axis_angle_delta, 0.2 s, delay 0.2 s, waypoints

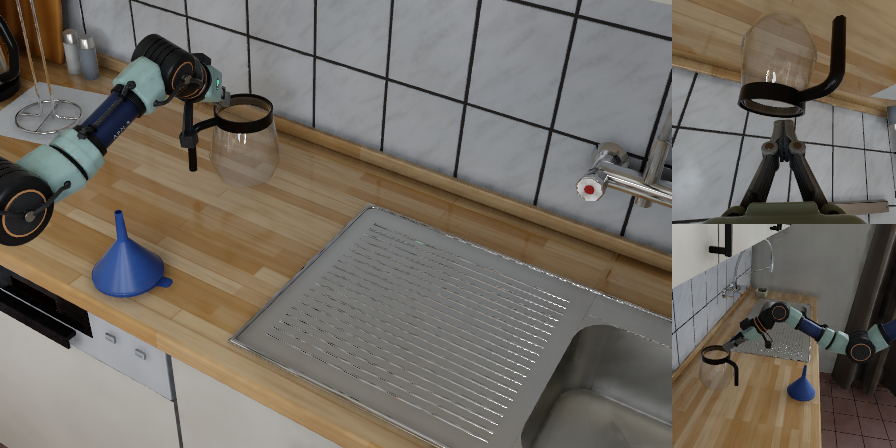R 723 -3 178, 75 17 -64, -34 93 -14, 0. Base. Camera -257 -828 886, 68 40 -61, 53 -85 3

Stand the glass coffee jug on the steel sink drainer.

position: 1.3 -3.7 0.1; rotation: 0.00 0.00 -1.00 5.8; gripper: 4.0
